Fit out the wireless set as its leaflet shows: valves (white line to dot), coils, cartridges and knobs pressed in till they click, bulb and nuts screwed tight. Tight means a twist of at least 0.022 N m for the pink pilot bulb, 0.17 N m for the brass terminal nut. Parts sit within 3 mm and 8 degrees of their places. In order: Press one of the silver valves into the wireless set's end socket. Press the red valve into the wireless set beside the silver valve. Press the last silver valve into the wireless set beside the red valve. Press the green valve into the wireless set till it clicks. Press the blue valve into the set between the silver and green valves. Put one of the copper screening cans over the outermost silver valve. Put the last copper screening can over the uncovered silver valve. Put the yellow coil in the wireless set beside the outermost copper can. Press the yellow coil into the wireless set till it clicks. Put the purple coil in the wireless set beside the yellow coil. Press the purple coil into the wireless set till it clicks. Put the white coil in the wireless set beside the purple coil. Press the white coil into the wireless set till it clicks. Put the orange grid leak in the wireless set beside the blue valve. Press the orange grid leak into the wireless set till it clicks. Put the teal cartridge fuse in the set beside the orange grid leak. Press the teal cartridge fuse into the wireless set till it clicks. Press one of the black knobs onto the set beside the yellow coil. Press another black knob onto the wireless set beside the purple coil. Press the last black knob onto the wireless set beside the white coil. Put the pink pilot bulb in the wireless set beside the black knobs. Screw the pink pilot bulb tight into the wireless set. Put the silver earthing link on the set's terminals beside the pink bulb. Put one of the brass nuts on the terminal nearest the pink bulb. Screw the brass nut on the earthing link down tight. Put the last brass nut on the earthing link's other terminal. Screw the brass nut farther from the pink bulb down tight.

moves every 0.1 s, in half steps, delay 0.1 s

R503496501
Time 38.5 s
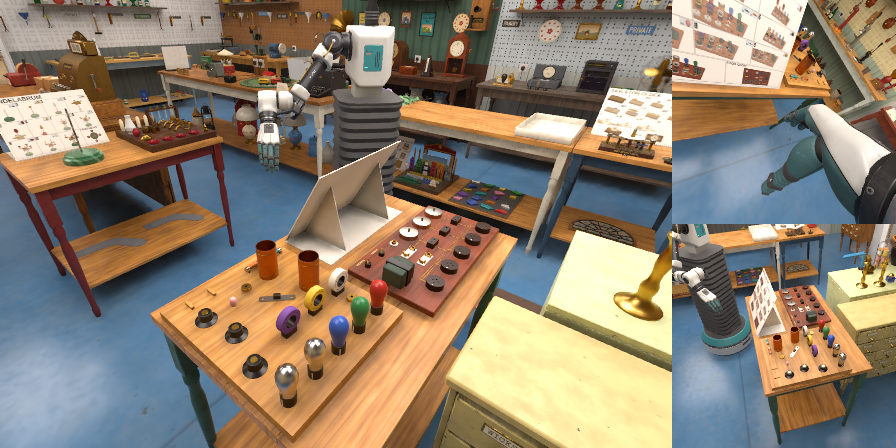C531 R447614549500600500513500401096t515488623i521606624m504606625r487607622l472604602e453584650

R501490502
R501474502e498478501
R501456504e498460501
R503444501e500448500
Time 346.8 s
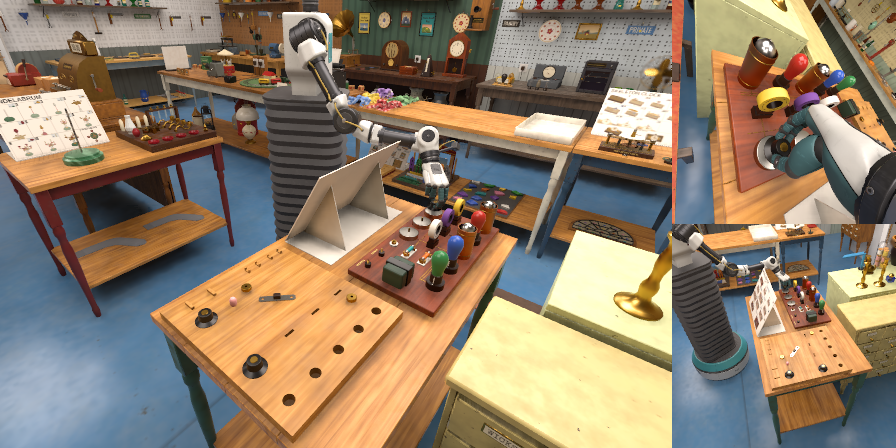C531 R590635513501600500519500402022t515526624i524563626m506565625r490543556l478542551e513581575

hold
hold
hold
R497494503
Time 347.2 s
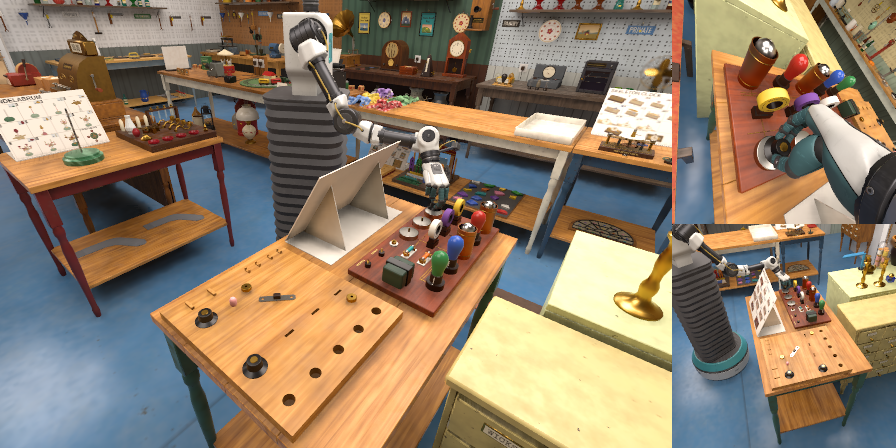C531 R590635513500600500519500402022t515526624i524563626m506565625r490543556l478542551e513582575

R497490503t501515496
hold
R498490501
hold
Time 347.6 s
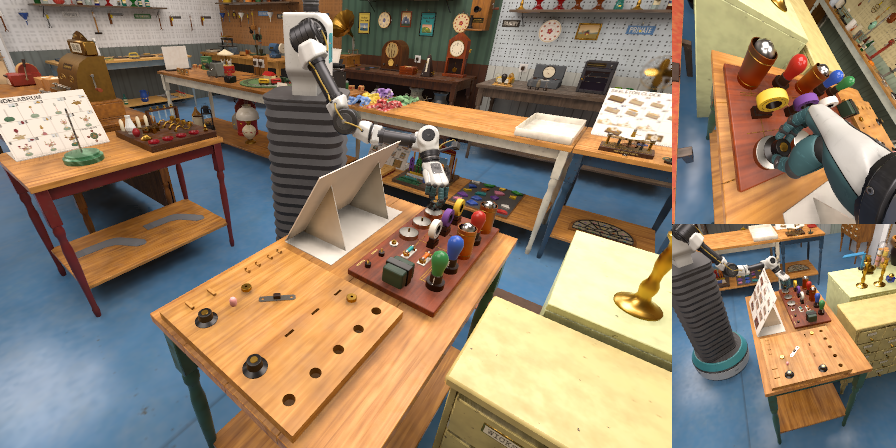C531 R590635513500600500519500402022t515526624i524563626m506565625r490543556l478542551e513582575

hold
R499496503
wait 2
R501496502
R503498503
hold
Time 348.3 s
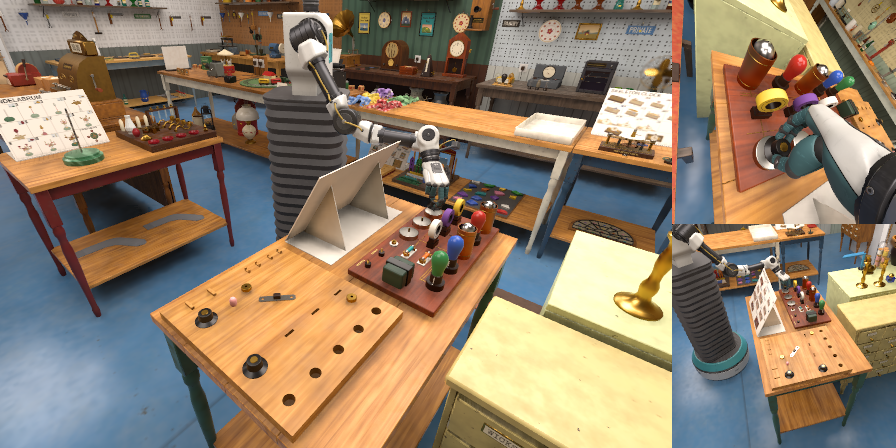C531 R590634513500600500519500402022t515526624i524563626m506565625r490543556l478542551e513582575

hold
R499498503
R499502503
R499504503
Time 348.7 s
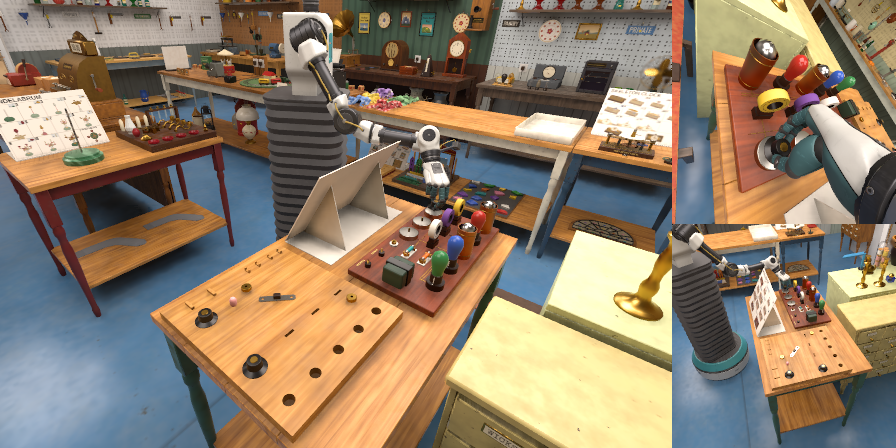C531 R590635514500600500519500402022t515526624i524563626m506565625r490543556l478542551e513581575

R498504501
R498504501
R498506501
R498506501i498491497m500495499
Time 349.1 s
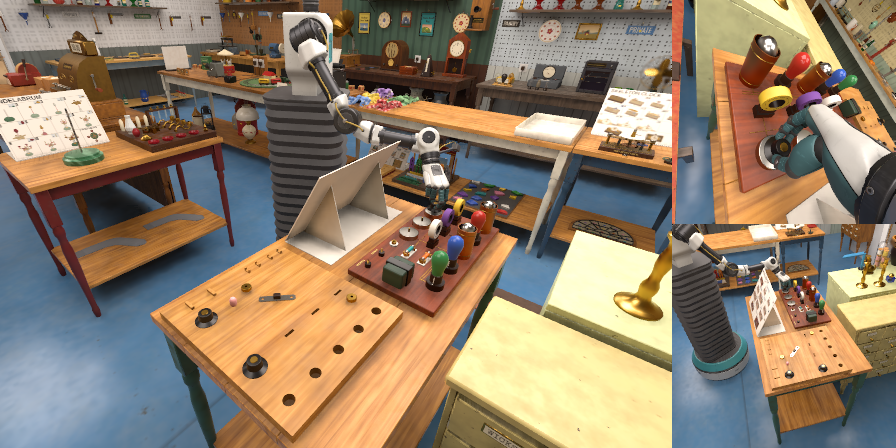C531 R590637514500600500519500402022t515526624i524563626m506565625r490543556l478542551e514581576

R498506501
R499504503
R499504503
R499504503
